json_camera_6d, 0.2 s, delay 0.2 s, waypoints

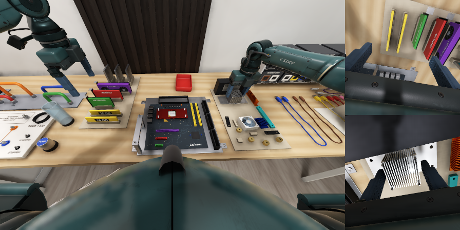R 319 -105 584, 0 64 77, 100 -4 3, 68. L -318 -117 410, 0 64 76, -3 -76 64, 110. Base. Head 0 50. Camera 429, 0 -64 -77
{"right": {"position": [0.319, -0.105, 0.584], "rotation": [-0.047, -0.766, 0.641, 0.999, -0.037, 0.029], "gripper": 0.068}, "left": {"position": [-0.318, -0.117, 0.410], "rotation": [-1.000, 0.022, -0.016, -0.027, -0.764, 0.644], "gripper": 0.110}, "base": [0.000, 0.000, 0.000], "head": [-0.002, 0.872]}

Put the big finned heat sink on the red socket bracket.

{"right": {"position": [0.319, -0.103, 0.587], "rotation": [-0.058, -0.762, 0.645, 0.998, -0.044, 0.038], "gripper": 0.068}, "left": {"position": [-0.319, -0.118, 0.410], "rotation": [-1.000, 0.022, -0.016, -0.027, -0.764, 0.644], "gripper": 0.110}, "base": [0.000, 0.000, 0.000], "head": [-0.002, 0.872]}
